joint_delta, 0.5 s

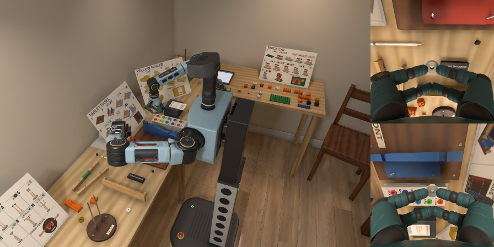R joints 109 55 -124 102 97 -71 42, 474 -276 142, -1 0 -100, 100 0 -1, 11, tips 19 -13 108, 19 14 108, -19 6 108, -19 -5 108. L joints 96 33 -113 97 93 -69 62, 477 124 112, 0 0 -100, -100 0 0, 11, tips 19 13 108, 19 -14 108, -19 -5 108, -19 6 108. Torso joints 713. Base. Camera -189 977 1212, 26 -73 -64, -94 -35 1

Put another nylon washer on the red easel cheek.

R453484491479477544503489t500505497i500491494m500492494r500508494 L500500500499500500499489t500495497i500509494m500507495r500493495 B500500500
